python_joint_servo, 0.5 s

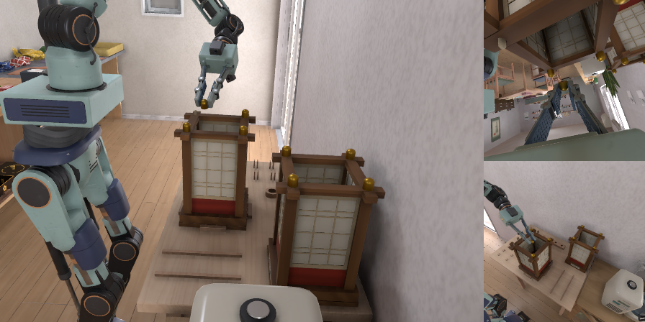R joints -63 44 -49 117 -22 63 -48, 377 -61 344, -16 -84 -51, 98 -19 1, 18. Torso joints 435. Base. Camera 473 -1001 601, 0 91 -41, 100 2 4
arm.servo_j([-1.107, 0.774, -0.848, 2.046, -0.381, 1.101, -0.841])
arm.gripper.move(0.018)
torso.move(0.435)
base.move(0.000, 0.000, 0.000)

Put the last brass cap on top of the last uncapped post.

arm.servo_j([-1.363, 1.079, -0.700, 1.909, -0.373, 1.379, -0.662])
arm.gripper.move(0.008)
